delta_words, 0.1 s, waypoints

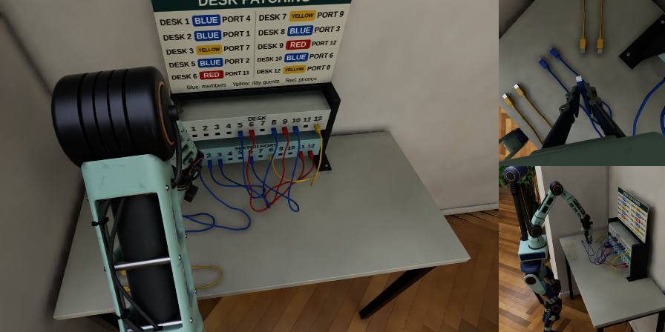R -215 745 456, -29 95 12, 36 -1 93, 13. Base. Camera 820, 1 77 64, 100 -2 0

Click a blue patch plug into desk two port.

R right 7 up 15 away 6 cw 5 close 13 B500500500
